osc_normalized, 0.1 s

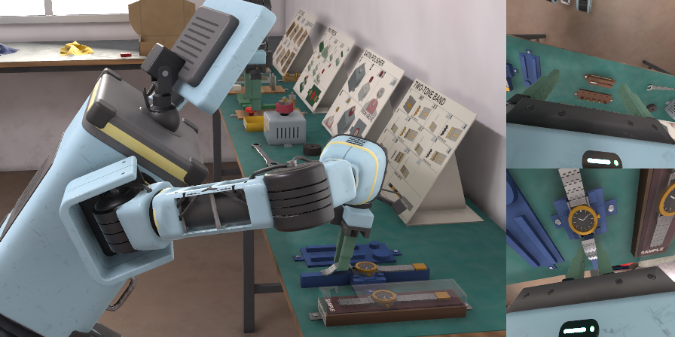R 495 -177 51, -18 0 -98, 0 -100 0, 21. L 371 222 287, 0 0 -100, 0 100 0, 110. Base. Camera 145 -1510 693, 12 94 -31, 99 -13 0

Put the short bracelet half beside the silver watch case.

[0.003, -0.003, -0.004, 0.000, 0.000, 0.000, 1.00, 0.000, 0.000, 0.000, 0.000, 0.000, 0.000, -1.00, 0.000, 0.000, 0.000]
